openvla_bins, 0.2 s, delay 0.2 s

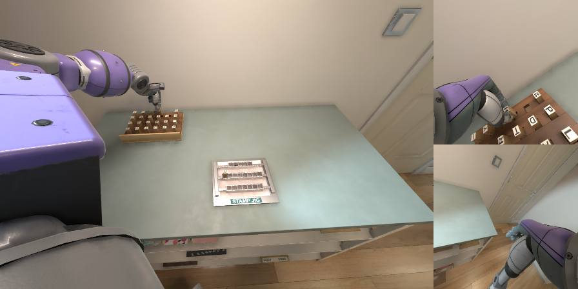R 434 158 138, 0 68 74, 72 -51 47, 96, tips 15 -12 123, 21 106 124, 4 106 125, -13 107 122. L -264 -168 776, 0 68 73, 6 73 -68, 2, tips 15 -34 124, 16 -59 125, 6 -44 71, -10 -40 63. Base. Head 46 47. Camera 526, 0 -68 -74

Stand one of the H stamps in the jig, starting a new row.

128 128 128 128 128 128 255 128 128 128 128 128 128 128 128 128 128 128 128 143 131 112 128 141 142 0 128 128 128 128 128 128 128 128 127 128 128 126 128 128 128 128 128
